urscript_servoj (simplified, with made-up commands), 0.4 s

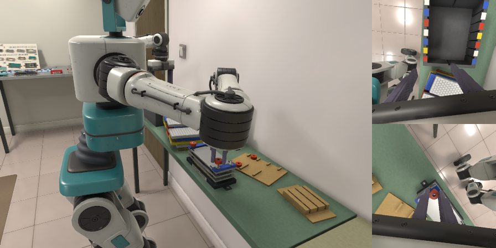R joints 80 64 -81 130 -93 93 -167, 342 -245 103, 0 0 -100, -80 61 0, 24. L joints 92 85 -77 134 100 -101 -19, 300 335 176, 0 0 -100, 94 35 0, 91. Torso joints 347. Base. Camera 1 -863 500, 32 87 -37, 94 -33 2
right: servoj([1.3969, 1.1138, -1.4129, 2.2729, -1.6246, 1.6246, -2.9103])
right: rq_move(208)
left: servoj([1.6002, 1.4787, -1.3428, 2.3400, 1.7526, -1.7573, -0.3335])
left: rq_move(74)
set_torso([0.347])
set_base([0.000, 0.000, 0.0000])

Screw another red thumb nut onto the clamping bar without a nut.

right: servoj([1.3813, 1.1145, -1.4216, 2.2727, -1.6470, 1.6102, -2.9115])
right: rq_move(219)
left: servoj([1.6010, 1.4785, -1.3424, 2.3393, 1.7531, -1.7576, -0.3336])
set_base([0.000, 0.000, -0.0002])
